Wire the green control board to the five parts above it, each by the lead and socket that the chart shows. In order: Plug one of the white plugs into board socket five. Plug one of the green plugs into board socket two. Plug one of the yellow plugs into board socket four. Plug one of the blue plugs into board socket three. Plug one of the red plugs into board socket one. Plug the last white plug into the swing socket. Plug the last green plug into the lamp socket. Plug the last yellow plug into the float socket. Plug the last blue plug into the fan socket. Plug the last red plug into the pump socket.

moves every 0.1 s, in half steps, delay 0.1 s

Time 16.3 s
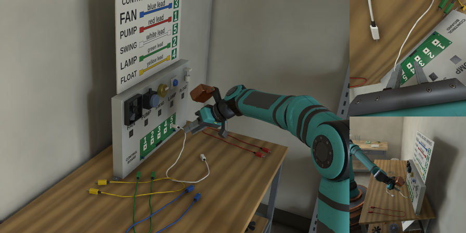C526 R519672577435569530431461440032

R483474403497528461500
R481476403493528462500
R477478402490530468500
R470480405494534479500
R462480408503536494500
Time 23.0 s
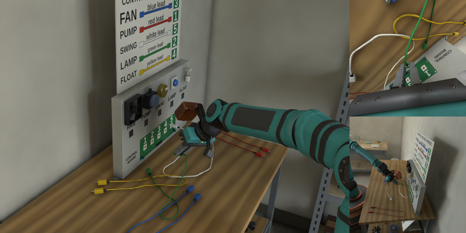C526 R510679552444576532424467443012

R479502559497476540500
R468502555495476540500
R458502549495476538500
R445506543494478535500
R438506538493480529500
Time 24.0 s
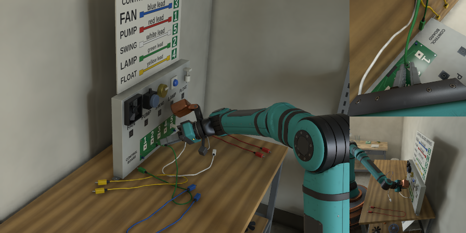C526 R495682572410544507464438430012

hold
hold
hold
hold
R499496496
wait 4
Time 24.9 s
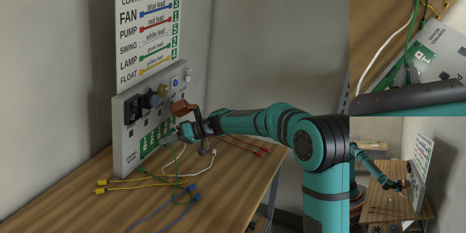C526 R495682571410544507464438430012

R494496501
R489494502
R485496505
R485496503
R483498505
R481498505
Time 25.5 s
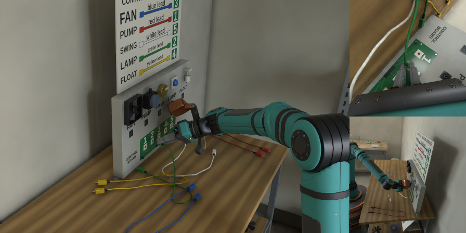C526 R492682573410544507464438430012

R477498506
R477500506500502502500
R479500504
hold
hold
R496498499500500500500
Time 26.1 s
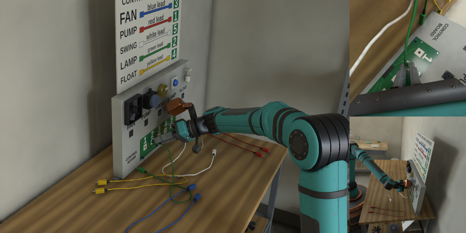C526 R490682574410544507464438430012

R503496496
R505496495
hold
R501496494500498500500
R501496494
hold
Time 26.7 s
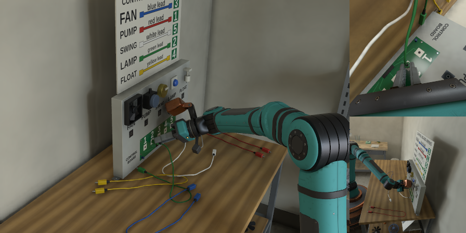C526 R490682574410544507464438430012

R501496494500498500510
hold
hold
hold
R503498496500500500510
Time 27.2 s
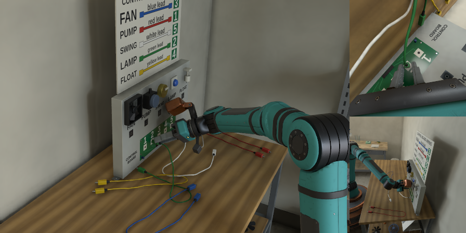C526 R490682574410544507464438430022

R518494491
R536486482500500498500
R555476463503500494500
R563466444504500489500
R553456418506498481500
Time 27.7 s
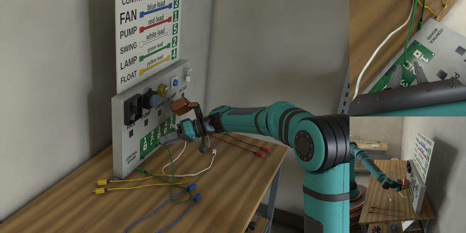C526 R497680570411545507463439430032

R537448399507496471500
R516444387510494465500
R501440384513492460500
R490442386515490460500
R482442387516490458500
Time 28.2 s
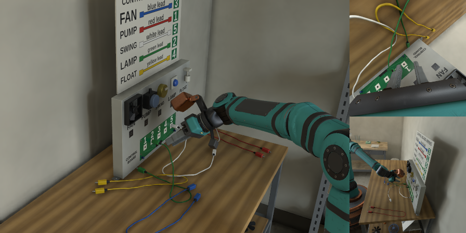C526 R502669548424564508454454425032

R476442386517490460500
R472440387517488460500
R468444386519484463500
R461450389519480465500
R446460395520476469500
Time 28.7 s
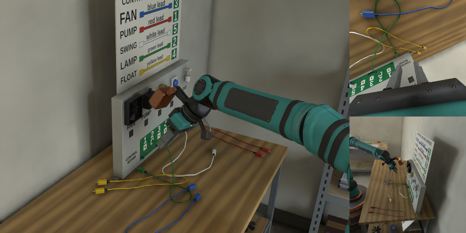C526 R496657524445583511451479416032

R430474404519472473500
R409504429516468481500
R396530455513464486500
R393558487507460493500
R395570507504460501500
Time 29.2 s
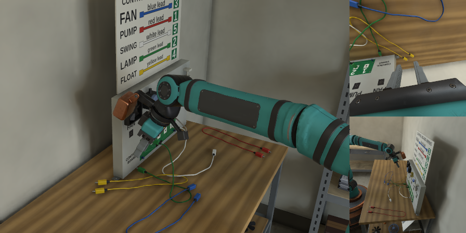C526 R478656508458590512469498405032

R401580521501458506500
R404584523501460508500
R417584521500460510500
R432578518500462510500
R453564512501466508500
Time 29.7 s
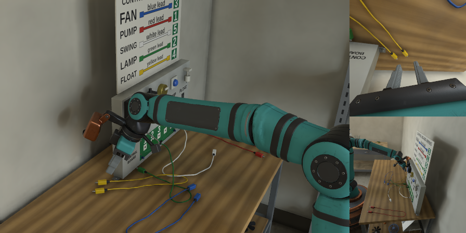C526 R456674512453588499500499400032

R472548507501472506500
R487526502501482504500
R496510501
hold
hold
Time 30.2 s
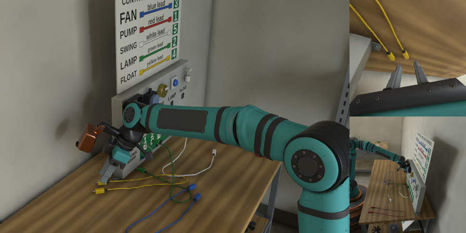C526 R451683514451587492516500401032

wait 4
R502498498
hold
hold
R498506500498500512500
R494516499495502526500
R492528499494502535500
R492536499493502537500
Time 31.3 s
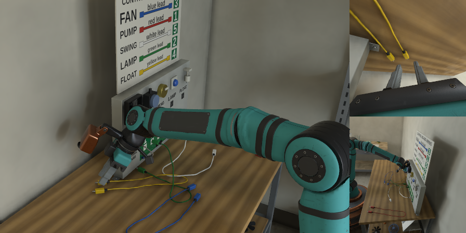C526 R450685514443582491516500401032

R494540499493500537500
R496540499493500537500
R498530500493500537500
R500520500494500535500
R500508500496500524500
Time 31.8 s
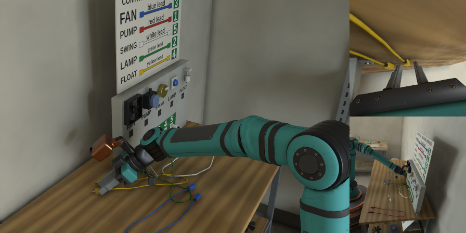C526 R449693514423562488515499401032

R502502500
hold
R502498498500500502468
hold
R500498498
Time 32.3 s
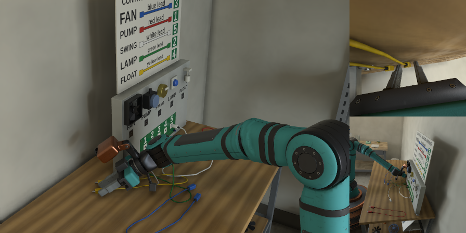C526 R449694514418556487515499401022

hold
hold
hold
R507484497500502500500
R513470494498504500500
R530450493496506499500
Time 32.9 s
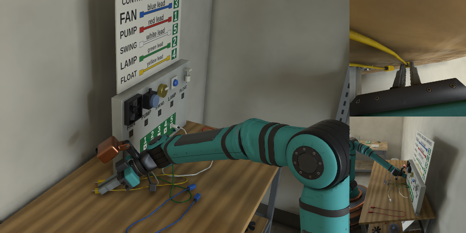C526 R449694514418555487515499401012

R548440492494506499500
R577436500494508501500
R603440506492508501500
R622452512490510500500
R627462517488510500500
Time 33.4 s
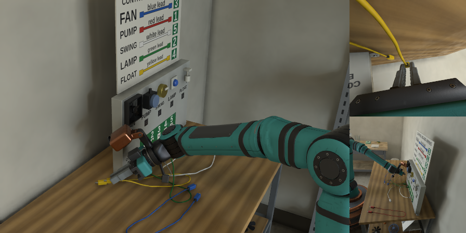C526 R461682513417555489510495401012

R630474522488512500500
R629482528486514501500
R627486541484516501500
R620490554484516501500
R611492573482518501500
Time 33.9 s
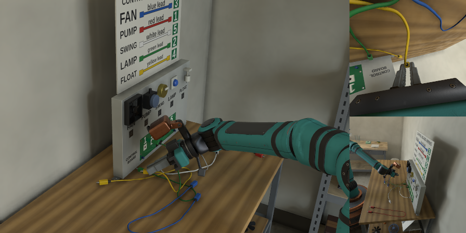C526 R489676518415552491501485401012

R598496589482518501500
R583498604480520500500
R569500614479520502500
R555502622477520502500
R544504628479522504500
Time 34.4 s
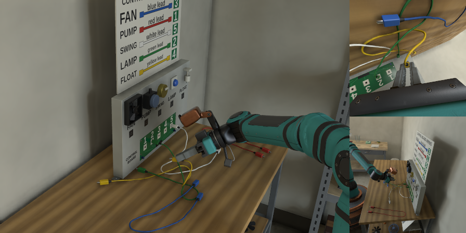C526 R510675537414550495488470405012

R533506632479522504500
R525508633479522504500
R514508633479520504500
R505510631479520504500
R485512629479520504500
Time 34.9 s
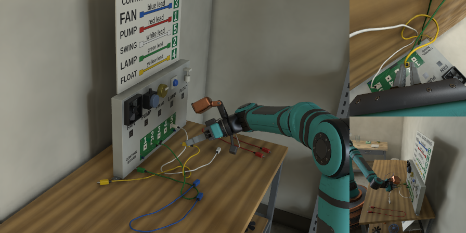C526 R518677566412547501475454415012

R468516620481520505500
R450516597483518505500
R443514569485516505500
R448508539489512504500
R462504521493508503500
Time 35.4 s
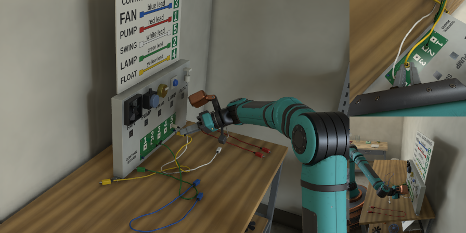C526 R512681591411545506466441427012

R478500508
hold
hold
hold
hold
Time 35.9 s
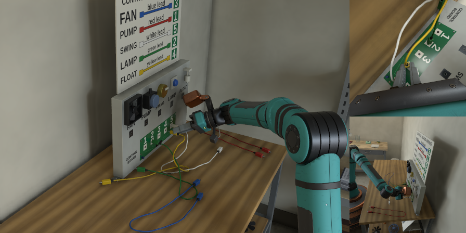C526 R507682594410544508464438430012

hold
hold
R499496496
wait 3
R492496501
R485496503
R481496505
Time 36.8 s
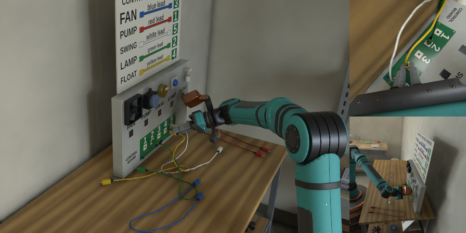C526 R506682594410544508464438430012

R483496505
R483496505502502502500
R481496507
R479496506
R476498508502502502500
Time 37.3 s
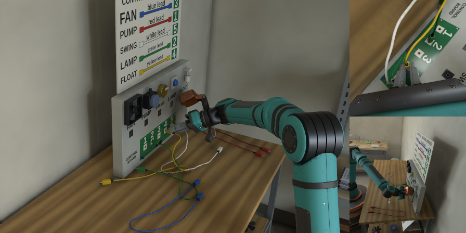C526 R503682595410544508464438430012

R479498506
R483498505
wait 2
R494496499502502502500
R503494496
R505494495502500500500
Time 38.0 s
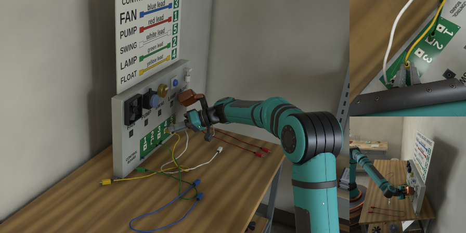C526 R502682596410544507464438430012

hold
R501494494500500500500
hold
hold
R501496496
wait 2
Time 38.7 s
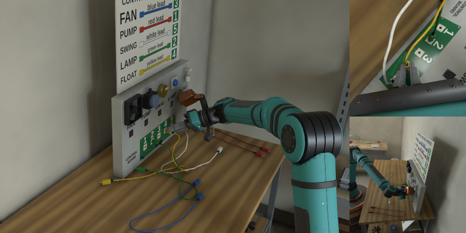C526 R502682596411544508463438430012

hold
R503496496500500500510
hold
hold
hold
R500496498500500500510
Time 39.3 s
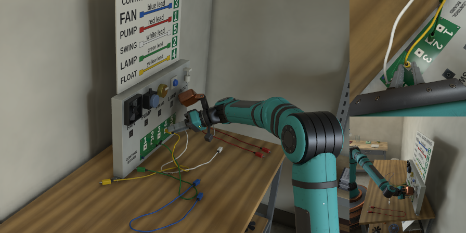C526 R502682596411544508463438430022

R516492493
R533488484
R555480465501504496500
R566474451501508492500
R557472441501514484500
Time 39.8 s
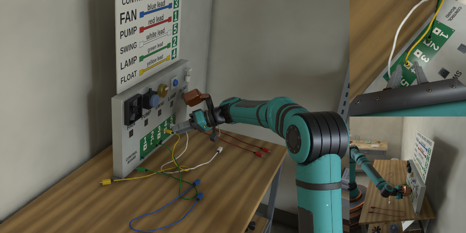C526 R508680593411545509462439431032

R539476444502518478500
R521482449501524472500
R511484449500528467500
R505482448498530465500
R501482449498532465500
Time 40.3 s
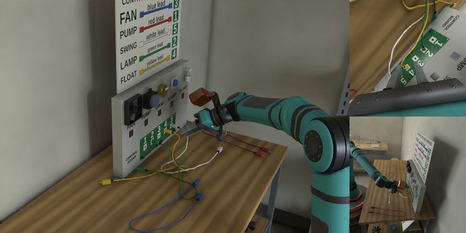C526 R515676581423560522441447439032

R497484449498532467500
R493486450496534467500
R491484448496534469500
R489482449493536470500
R491482450492538474500
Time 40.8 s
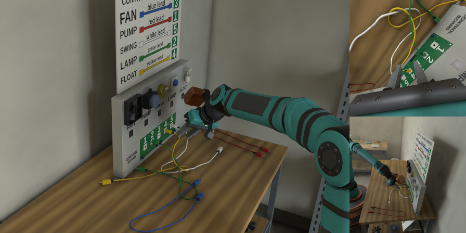C526 R514673570448577536417463458032

R491482450492540476500
R491484448493542481500
R492486446495544483500
R496486444496546487500
R498488445498546487500
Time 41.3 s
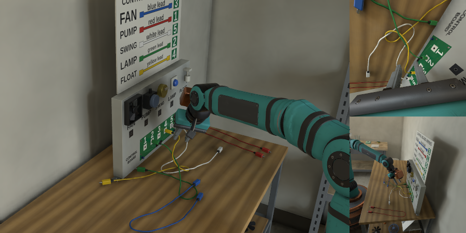C526 R512670559473586544404476488032

R502490443500546490500
R504492442502546488500
R511496441504544489500
R515500442507544485500
R524504445507544485500
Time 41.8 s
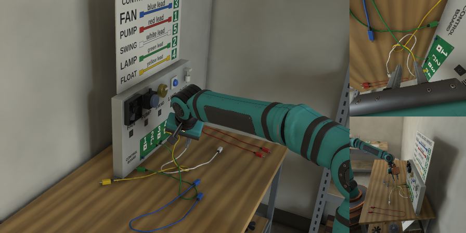C526 R512669547497587550404484522032

R532510449509544483500
R539516454509542481500
R543520455508540479500
R547532452508538479500
R552546448506536481500
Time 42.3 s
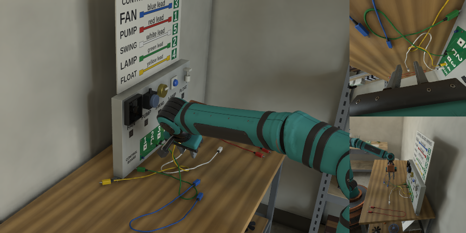C526 R519672537525582552414494550032

R547552456505528485500
R532548471504520489500
R515532486501510492500
R505516495
hold
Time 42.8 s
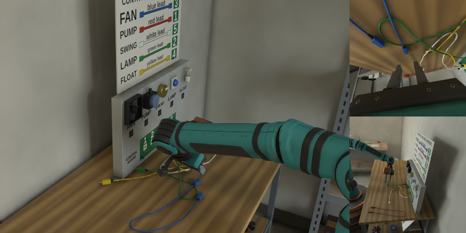C526 R526682530541577550423500564032

hold
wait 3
R500498500
hold
hold
hold
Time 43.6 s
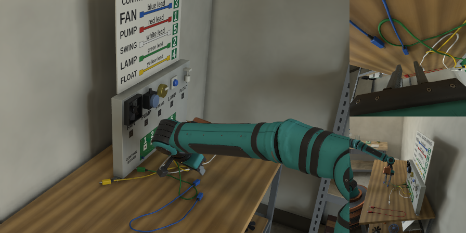C526 R526682530541577549423500564032

R500508500509498496486
R500518500516496489500
R500532500523494484500
R500538500524492482500
R500542500523490484500
R500540500521492484500
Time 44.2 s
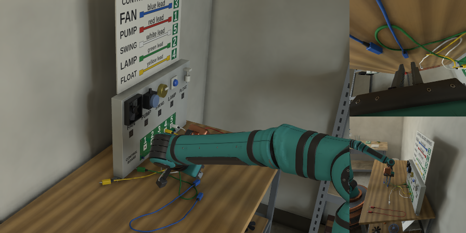C526 R526687530546567558421500562018

R500532500516494489500
R500522500512496492500
hold
hold
hold
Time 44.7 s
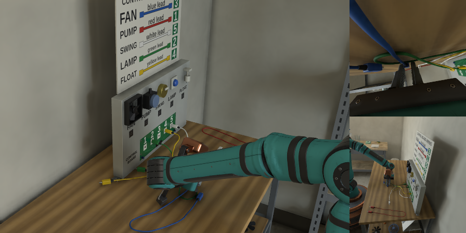C526 R526694530548556568419500558018

R502498498500500500482
hold
hold
hold
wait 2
R500498498500500500510
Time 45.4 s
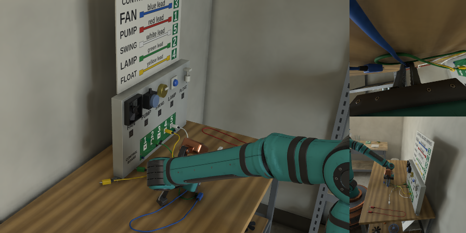C526 R526694530548556568419500558012

R500498498500500500506
hold
R502498500
R497498493
R489498482
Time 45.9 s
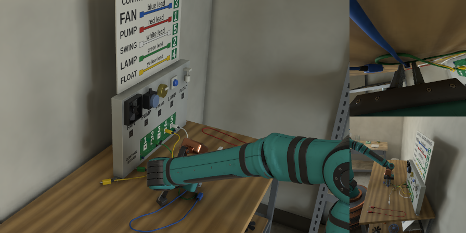C526 R526694530548556568419500558021

R486498477
hold
hold
hold
R502498498500500500482
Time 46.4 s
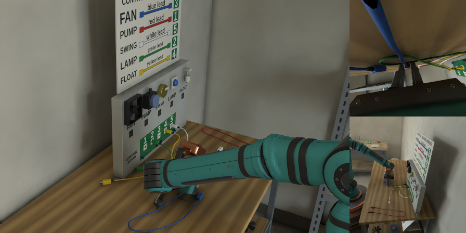C526 R524694527548555568419500558018

hold
hold
hold
hold
hold
R500496500500500500510
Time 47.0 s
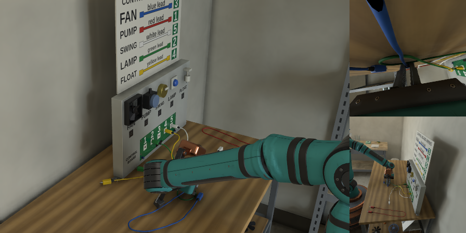C526 R524694527548555568419500558012

R500496500500500500506
hold
R502498498
R499498494
R496498487
R492498486
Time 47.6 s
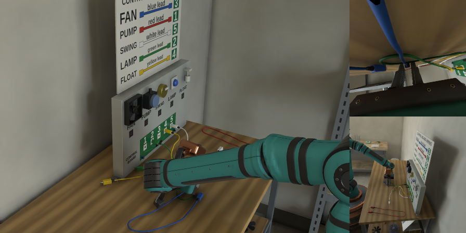C526 R524694527548555568419500558018

hold
hold
hold
R502498498500500502482
hold
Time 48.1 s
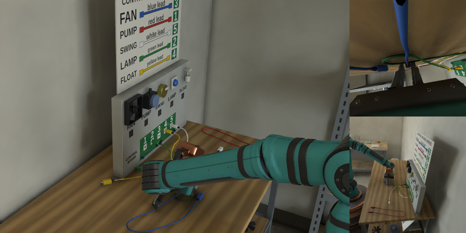C526 R523694526548555568419500558018

hold
R502498500
hold
hold
R502498498500500500520
hold
